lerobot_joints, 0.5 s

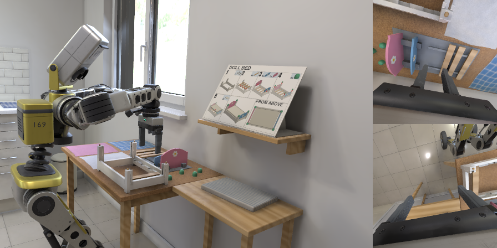R joints 46 107 -29 131 -69 95 -149, 261 -377 247, 0 0 -100, 0 100 0, 110. L joints 97 24 -95 75 -91 84 -129, 560 117 182, 17 0 -99, 0 100 0, 34. Torso joints 363. Base. Camera -316 -1362 547, 60 78 -18, 80 -60 6
{"right_j1.pos": 45.6, "right_j2.pos": 107.1, "right_j3.pos": -29.3, "right_j4.pos": 130.9, "right_j5.pos": -69.5, "right_j6.pos": 95.1, "right_j7.pos": -148.7, "right_grip.pos": 100, "left_j1.pos": 96.5, "left_j2.pos": 24.3, "left_j3.pos": -94.5, "left_j4.pos": 75.2, "left_j5.pos": -91.4, "left_j6.pos": 83.8, "left_j7.pos": -128.8, "left_grip.pos": 31, "t1.pos": 362.6, "forward.pos": 0.0, "left.pos": 0.0, "turn_left.pos": 0.0}

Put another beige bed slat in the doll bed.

{"right_j1.pos": 45.6, "right_j2.pos": 107.1, "right_j3.pos": -29.3, "right_j4.pos": 130.9, "right_j5.pos": -69.5, "right_j6.pos": 95.1, "right_j7.pos": -148.7, "right_grip.pos": 100, "left_j1.pos": 89.9, "left_j2.pos": 24.5, "left_j3.pos": -95.4, "left_j4.pos": 59.6, "left_j5.pos": -93.1, "left_j6.pos": 77.0, "left_j7.pos": -144.0, "left_grip.pos": 31, "t1.pos": 362.6, "forward.pos": 0.2, "left.pos": 0.0, "turn_left.pos": 0.0}
